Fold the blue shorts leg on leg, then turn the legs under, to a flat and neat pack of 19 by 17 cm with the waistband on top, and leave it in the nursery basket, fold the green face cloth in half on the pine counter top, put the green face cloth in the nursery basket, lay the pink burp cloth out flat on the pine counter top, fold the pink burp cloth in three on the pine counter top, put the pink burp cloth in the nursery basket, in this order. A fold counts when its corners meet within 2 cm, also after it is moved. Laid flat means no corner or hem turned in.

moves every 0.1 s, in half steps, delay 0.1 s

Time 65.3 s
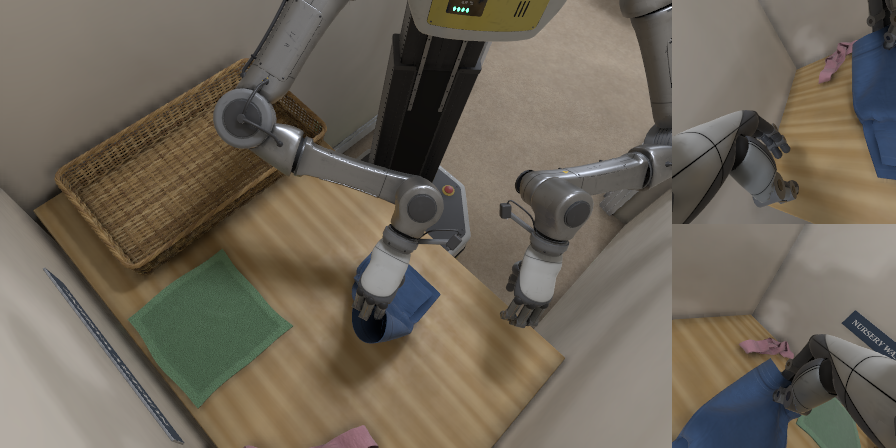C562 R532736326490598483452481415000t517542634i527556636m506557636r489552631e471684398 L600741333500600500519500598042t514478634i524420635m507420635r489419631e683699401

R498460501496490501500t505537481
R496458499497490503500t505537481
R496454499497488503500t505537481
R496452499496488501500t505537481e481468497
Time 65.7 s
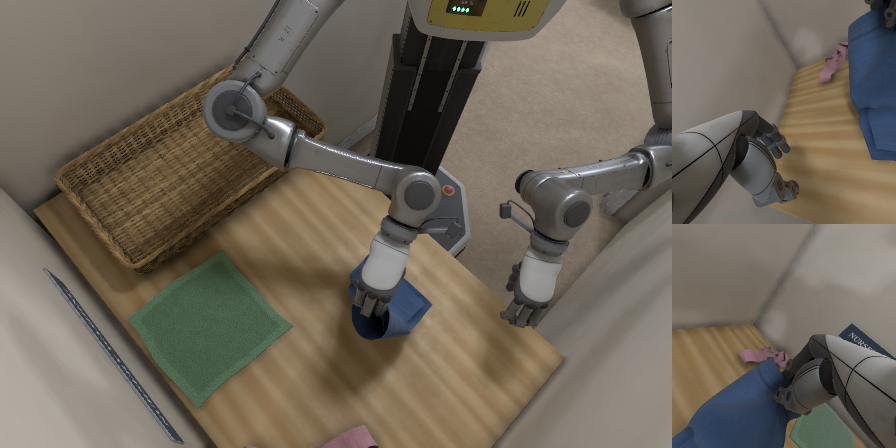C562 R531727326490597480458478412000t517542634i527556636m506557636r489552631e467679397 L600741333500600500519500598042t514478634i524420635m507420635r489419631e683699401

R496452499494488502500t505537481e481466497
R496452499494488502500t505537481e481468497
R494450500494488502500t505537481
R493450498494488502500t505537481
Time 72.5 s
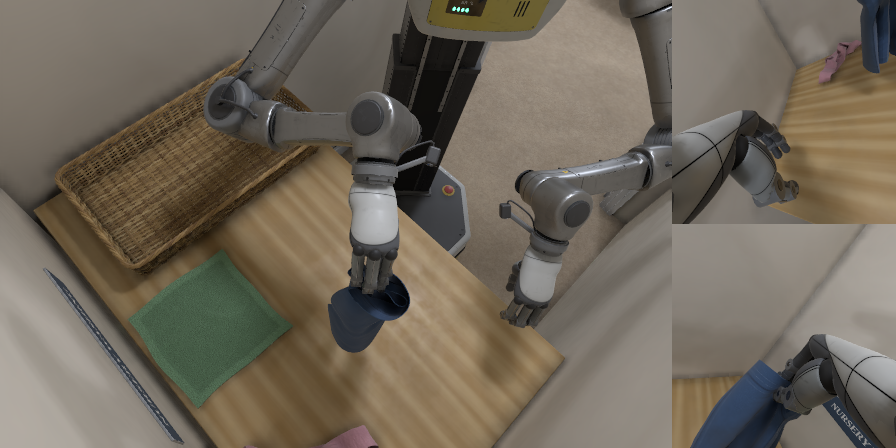C562 R525682320498591459494459409000t517543634i527556636m506557636r489552631e469694409 L600741333500600500519500598042t514478634i524420635m507420635r489419631e683699401

Rt505537481e609572505
Rt505537481e617562503
Rt505537481e616548501
Rt505537481e579526501
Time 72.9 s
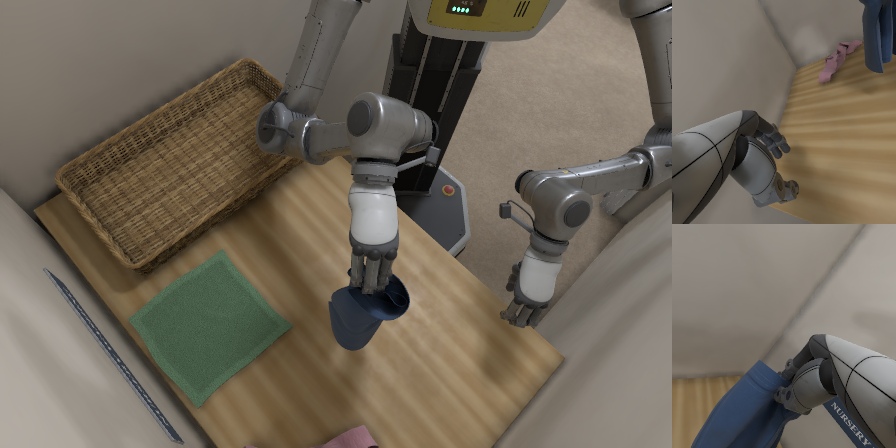C562 R525682320498591459494459409000t517543634i527556636m506557636r489552631e491710411 L600741333500600500519500598042t514478634i524420635m507420635r489419631e683699401

Rt505537481
Rt505537481
Rt505537481
Rt505537481
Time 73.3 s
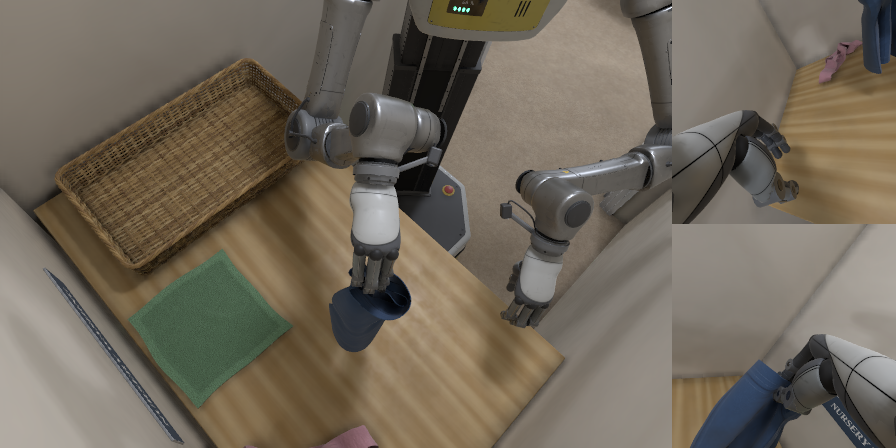C562 R525682320497591459494459409000t517543634i527556636m506557636r489552631e501714411 L600741333500600500519500598042t514478634i524420635m507420635r489419631e683699401

Rt505537481
R501488504t505537481
R501478504t505537481
R501474502t505537481
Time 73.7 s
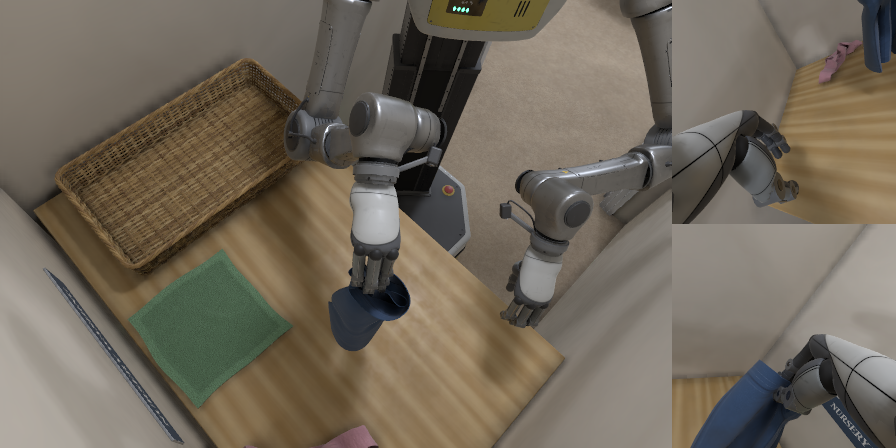C562 R525681320497591459494459409000t517543634i527556636m506557636r489552631e501714411 L600741333500600500519500598042t514478634i524420635m507420635r489419631e683699401

R501474502t505537481
R501472502t505537481
R501474504t505537481
R501484504t505537481
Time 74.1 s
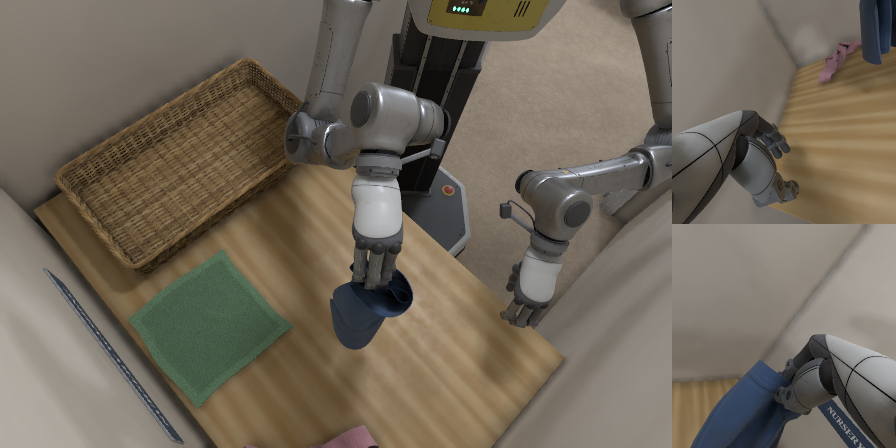C562 R525676320497591459494459409000t517543634i527556636m506557636r489552631e502711407 L600741333500600500519500598042t514478634i524420635m507420635r489419631e683699401

Rt505537481
R499498502t505537481
Rt505537481
Rt505537481
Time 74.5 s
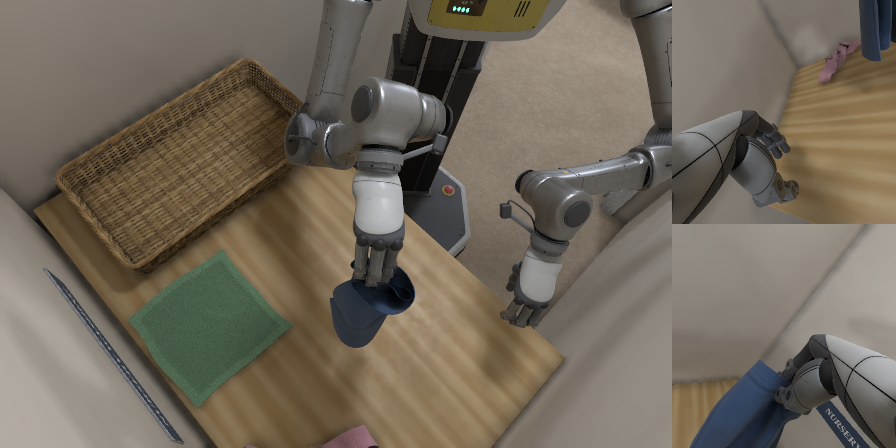C562 R525674320497591459494459409000t517543634i527556636m506557636r489552631e502710406 L600741333500600500519500598042t514478634i524420635m507420635r489419631e683699401

Rt505537481
Rt505537481 B500500499
Rt505537481 B501501493
Rt505537481 B502503484
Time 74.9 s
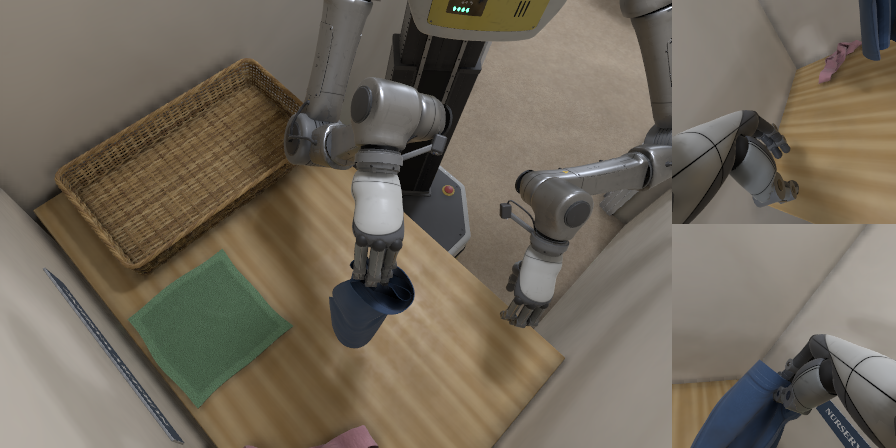C562 R525674320497591459494459409000t517543634i527556636m506557636r489552631e501710406 L600741333500600500519500598042t514478634i524420635m507420635r489419631e683699401

Rt505537481 B503505473
Rt505537481 B503507463
Rt505537481 B504509453
Rt505537481 B506510444
